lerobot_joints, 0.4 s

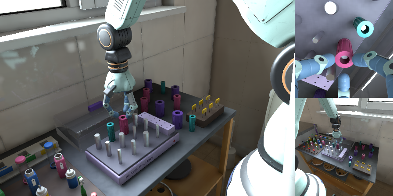R joints -7 30 110 -1 33 6, 449 58 880, -1 0 -100, 100 4 -1, 29, tips 0 -23 145, 20 11 145, -19 10 145. Torso joints 283. Base. Camera -95 445 1272, 66 -60 -46, -69 -72 -5
{"j1.pos": -7.0, "j2.pos": 30.4, "j3.pos": 109.7, "j4.pos": -1.3, "j5.pos": 33.0, "j6.pos": 5.9, "grip.pos": 20, "thumb_x.pos": 0.0, "thumb_y.pos": -23.0, "thumb_z.pos": 145.4, "index_x.pos": 19.6, "index_y.pos": 11.0, "index_z.pos": 145.2, "middle_x.pos": -18.7, "middle_y.pos": 10.4, "middle_z.pos": 145.4, "t1.pos": 282.8, "forward.pos": 0.0, "left.pos": 0.0, "turn_left.pos": 0.0}

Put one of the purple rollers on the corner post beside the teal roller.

{"j1.pos": 2.6, "j2.pos": 30.8, "j3.pos": 107.6, "j4.pos": 0.8, "j5.pos": 34.7, "j6.pos": -5.4, "grip.pos": 35, "thumb_x.pos": 0.0, "thumb_y.pos": -33.0, "thumb_z.pos": 146.4, "index_x.pos": 28.6, "index_y.pos": 16.0, "index_z.pos": 146.2, "middle_x.pos": -28.7, "middle_y.pos": 16.5, "middle_z.pos": 146.4, "t1.pos": 282.8, "forward.pos": -0.3, "left.pos": 0.1, "turn_left.pos": 0.0}
